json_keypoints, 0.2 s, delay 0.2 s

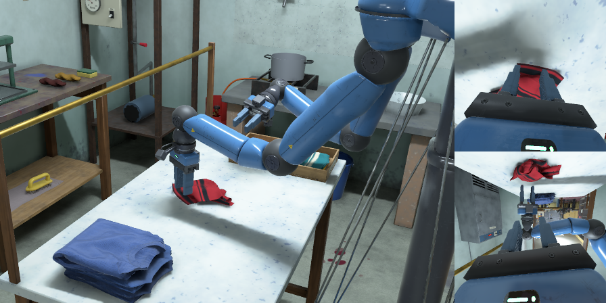R 514 -129 191, 27 89 -37, -96 22 -18, 36. L 603 112 49, 0 0 -100, 85 -53 0, 41. Base. Camera -20 1340 759, 34 -86 -39, -92 -39 5
{"right": {"points": [481.4, -235.3, 234.8, 541.2, -134.8, 195.9, 487.0, -122.3, 185.9]}, "left": {"points": [602.9, 111.7, 168.7, 629.2, 95.6, 48.8, 577.6, 128.3, 48.6]}, "base": [0.0, 0.0, 0.000]}

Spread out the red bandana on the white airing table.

{"right": {"points": [492.8, -244.4, 218.3, 542.4, -134.7, 191.5, 486.8, -124.5, 190.3]}, "left": {"points": [602.1, 111.6, 167.3, 628.4, 95.6, 47.4, 576.8, 128.2, 47.3]}, "base": [0.0, 0.1, 0.000]}
